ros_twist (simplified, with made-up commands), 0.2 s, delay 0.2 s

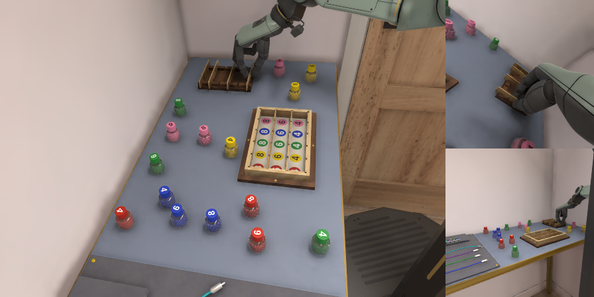R 469 376 39, 4 8 -100, 40 91 9, 1, tips 19 45 149, 31 65 150, 8 65 150, -13 49 80. Base. Camera -350 592 574, 70 -9 -71, -21 -97 -8

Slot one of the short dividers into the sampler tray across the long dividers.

twist: {linear: {x: -0.085, y: -0.006, z: 0.126}, angular: {x: 0.01, y: 0.01, z: 0.41}}
gripper: {position: 0.000}
thumb: {thumb_x: 0.001, thumb_y: 0.013, thumb_z: -0.005}
index: {index_x: -0.003, index_y: -0.010, index_z: -0.003}
middle: {middle_x: -0.001, middle_y: -0.005, middle_z: -0.004}
ring: {ring_x: 0.000, ring_y: 0.000, ring_z: -0.009}
cmd_vel: {linear: {x: 0.000, y: 0.000}, angular: {z: 0.00}}
